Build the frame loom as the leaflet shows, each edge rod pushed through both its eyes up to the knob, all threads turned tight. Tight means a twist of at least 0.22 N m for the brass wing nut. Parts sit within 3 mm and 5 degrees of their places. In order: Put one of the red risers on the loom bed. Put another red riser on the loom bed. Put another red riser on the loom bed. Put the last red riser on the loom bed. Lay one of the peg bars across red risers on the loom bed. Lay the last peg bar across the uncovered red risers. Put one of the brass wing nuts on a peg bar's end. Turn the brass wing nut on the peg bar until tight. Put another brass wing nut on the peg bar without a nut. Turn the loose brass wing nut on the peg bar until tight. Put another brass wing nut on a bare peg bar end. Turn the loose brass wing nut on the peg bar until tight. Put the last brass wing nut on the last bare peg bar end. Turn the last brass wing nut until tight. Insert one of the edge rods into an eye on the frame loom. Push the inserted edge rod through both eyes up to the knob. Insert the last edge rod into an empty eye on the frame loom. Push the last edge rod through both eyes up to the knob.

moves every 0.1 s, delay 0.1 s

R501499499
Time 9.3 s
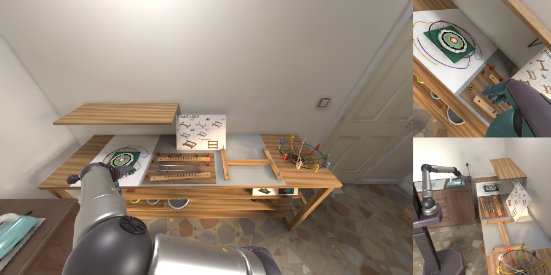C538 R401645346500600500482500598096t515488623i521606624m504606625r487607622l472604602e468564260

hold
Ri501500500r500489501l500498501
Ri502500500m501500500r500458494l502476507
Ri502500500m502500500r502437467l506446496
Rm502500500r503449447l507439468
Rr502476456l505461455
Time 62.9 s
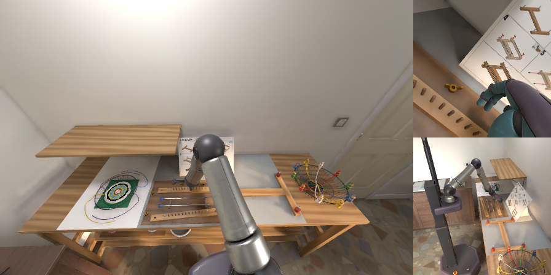C538 R470708384500600499494501600050t515514624i524579625m506579625r490541566l479539560e496576327

hold
hold
hold
hold
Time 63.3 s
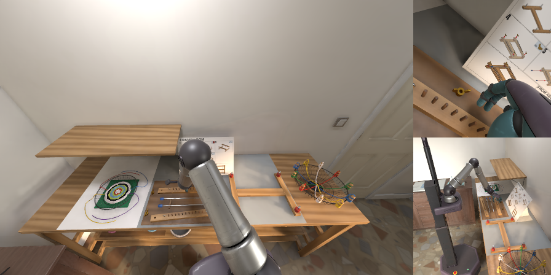C538 R467709384500600499498501600050t515514624i524579625m506579625r490541566l479539560e491577324

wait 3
R502500499
hold
hold
R502499499
hold
hold
R502511499501500501500
R502522499
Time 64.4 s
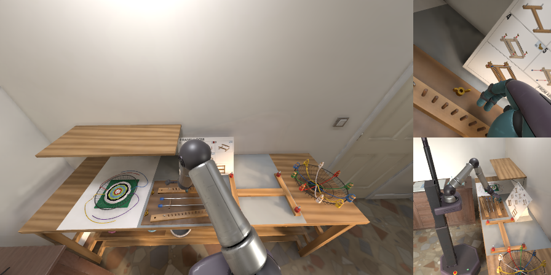C538 R467709384500600499498501600050t515514624i524579625m506579625r490541566l479539560e491578325

R502529499
R501526500501500500500
R501517500
R501509499
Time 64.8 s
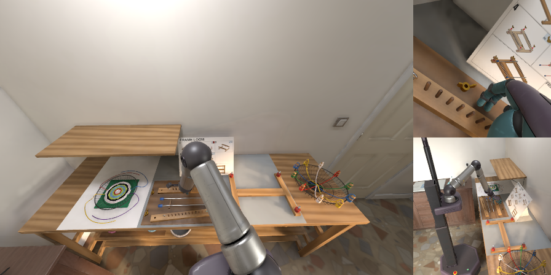C538 R468718384500600500498500600050t515514624i524579625m506579625r490541566l479539560e491585329

hold
Rt500506500i500494500m500495500
Rt500512500i500488500m500488500
Rt500512500i500488500
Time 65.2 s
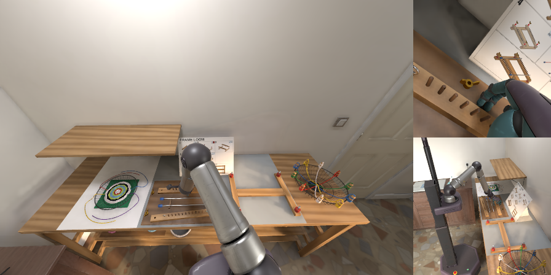C538 R468719384500600500498500600045t515517624i524576625m506577625r490541566l479539560e491586330

Rt500510500i500488500m500488500
Rt501503499i499498499m500499499
Rt502517496i498493498m499494497r500500498l500500498
Rt503531490i498488496m499489495r500500497
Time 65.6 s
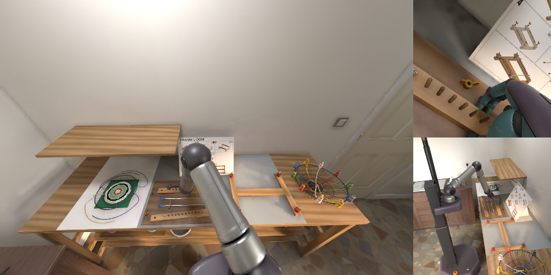C538 R468719384500600500498500600033t515521625i524569626m507569625r490541566l479539560e491586330

Rt503533488i498485495m499486494l501500497
Rt504533488i498482495m500484494r500500497
Rm500483494r500500497l501501497
hold
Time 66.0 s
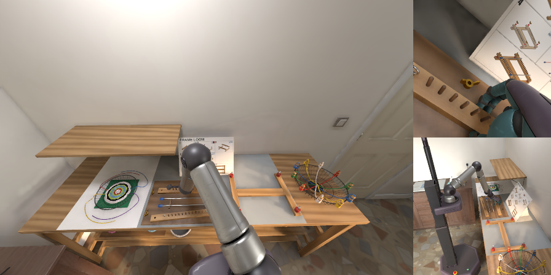C538 R468719384500600500498500600030t515524624i524569625m507569625r490540562l479539556e491586330

Rr500500497l500500498
Rt503533488l500500498
hold
Rr500501497l500501498
R501491499
R501476499
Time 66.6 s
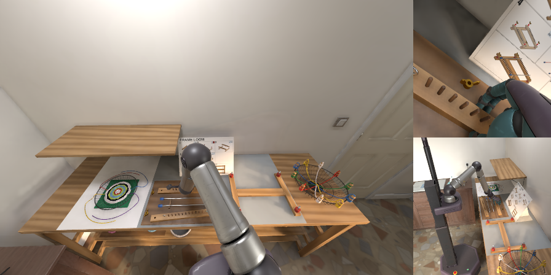C538 R468719384500600500498500600030t515524624i524569625m507569625r490541558l479540553e491586330

R508460501r500501499l500501499
R521450504
R538450508
R552455512t504533488r499501499
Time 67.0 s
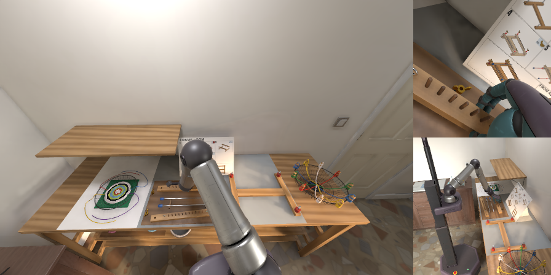C538 R471707385500600501498499600030t515524624i524569625m507569625r490542557l478541551e495574324

R562466514
R567478515
R569488516
R571493517
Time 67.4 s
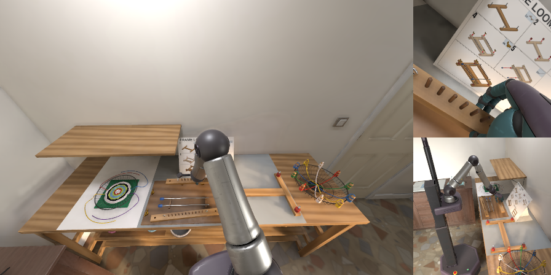C538 R490697389500600500498500600030t515524624i524569625m507569625r489542556l478542551e511566325

R572496517
R572497516
R572497517
R572498517
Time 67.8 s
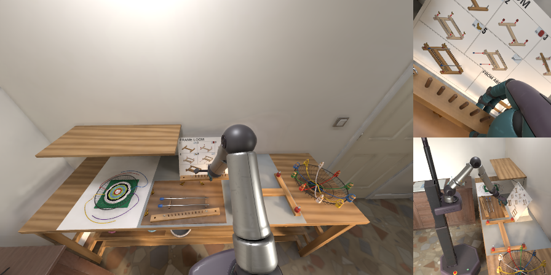C538 R512696395500600500498500600030t515524624i524569625m507569625r489542556l478541551e531566328

R572498517
R572498517
R571497517
R571497517
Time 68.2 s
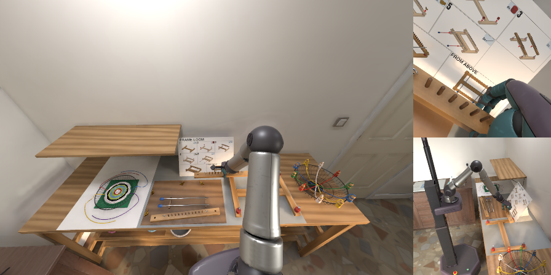C538 R535696401500600500498500600030t515524624i524569625m507569625r489542556l478542551e550569328

R571497517
R571497517
R569497516
R567497515501501500500
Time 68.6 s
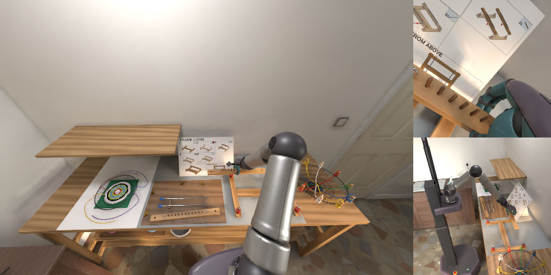C538 R558695407500600500498500600030t515524624i524569625m507569625r489542556l478542551e566574325

R559498513
R547498510
R531498507
R516498503
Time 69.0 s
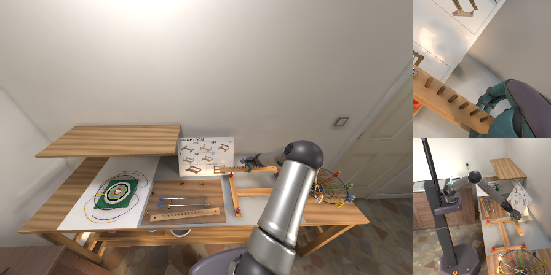C538 R577695411500600501499499600030t515524624i524569625m507569625r489542556l478542551e576579323

hold
hold
R500498499500500500500
hold
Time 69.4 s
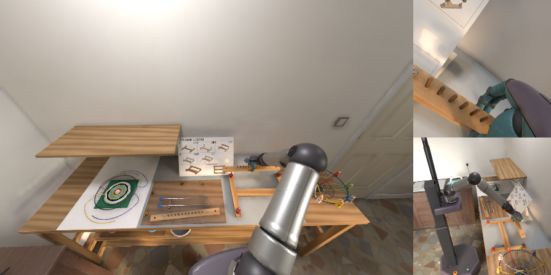C538 R580695412500600501499499600030t515524624i524568625m507569625r489542556l478542551e577580322

hold
R511503500e503506502
R522508500501501500500
R530512501
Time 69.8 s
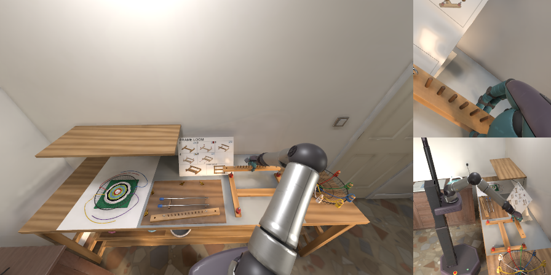C538 R583696412500600501499499600030t515524624i524569625m507569625r489542556l478542551e578581323

R529513500501501500500
R521512500501501500500
R513512499
R505508499
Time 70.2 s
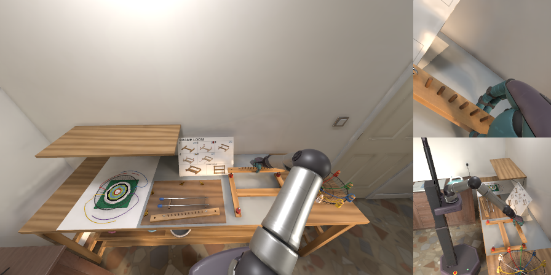C538 R590701412499600501500499600030t515524624i524568625m507569625r489542556l478541551e583587322

hold
hold
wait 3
R498498499
hold
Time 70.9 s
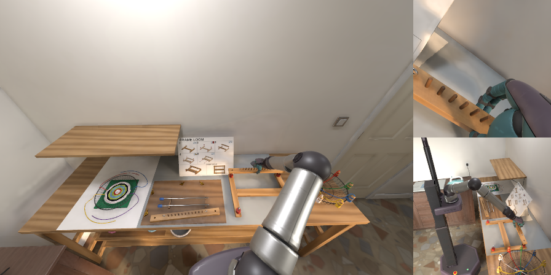C538 R591702412500600502500498600030t515524624i524568625m507569625r489542556l478541551e584588322

hold
R498498499
hold
hold
hold
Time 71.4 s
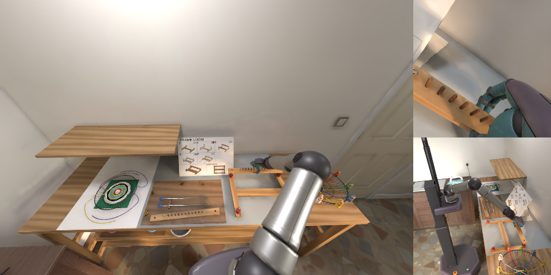C538 R590702413500600502500498600030t515524624i524568625m507569625r489542556l478541551e583588322

R501500499500500499500
R502501499
R502504499
R501505498
R500506498
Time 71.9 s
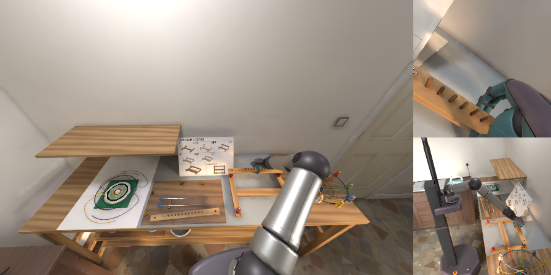C538 R591703413500600502500498600030t515524624i524568625m507569625r489542556l478541551e584589323

R499506498
R499504499
hold
hold
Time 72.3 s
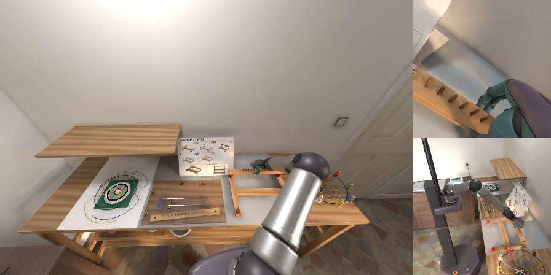C538 R591705412500600502500498600030t515524624i524568625m507569625r489542556l478542551e584590323

hold
R499501499
R499503499
R499504500
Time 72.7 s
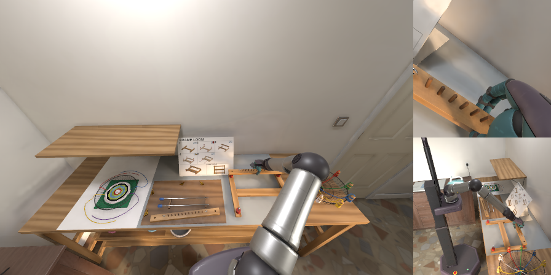C538 R591706412500600502500498600030t515524624i524568625m507569625r489542556l478541551e584591323

R499503501
R499501499t505533488m498483493r500501500
R499500496
R500500497
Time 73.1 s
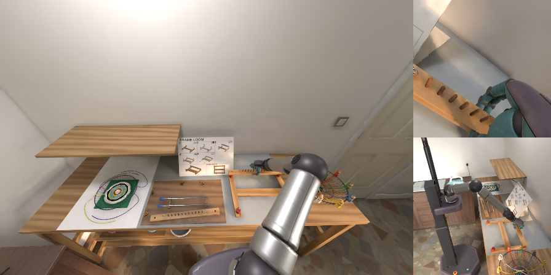C538 R591707413500600502500498600030t515524624i524568625m506569625r490543556l478542551e585592323

R501500499
R500500500
R498500500
R499499498
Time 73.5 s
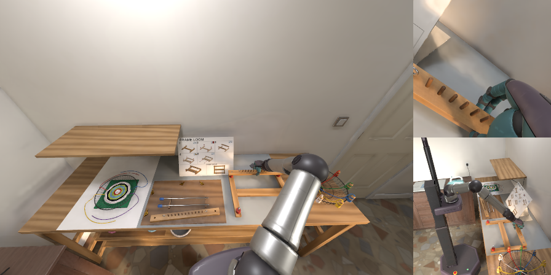C538 R591707413500600502500498600030t515524624i524568625m506569625r490543556l478542551e585592323

R500500497
R501501498
R500503499
R499505500
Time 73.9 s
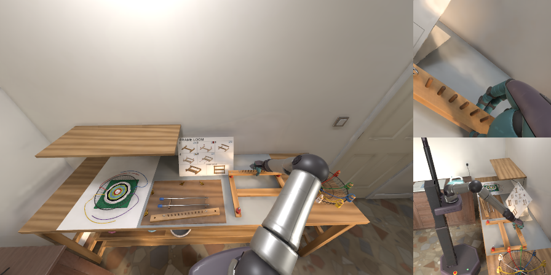C538 R591708412500600502500498600030t515524624i524568625m506569625r490543556l478542551e585593323

R499506499
R499505499
R499503499
hold
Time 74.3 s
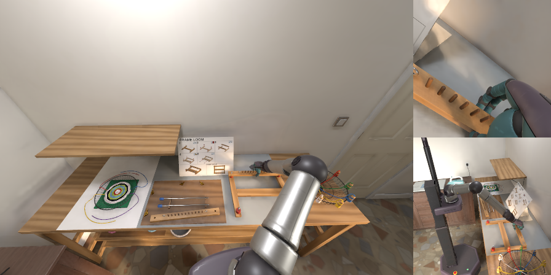C538 R591710412500600502500498600030t515524624i524568626m506569625r490543556l478542551e586595324

R499500499
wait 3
R499500499t503525492i499487496m500488495
Rt501509498i500496499m500496499
Rt500499500i500501500m500501500
Rt500497500i500503500m500503500
Rt500496500i500505500m500505500
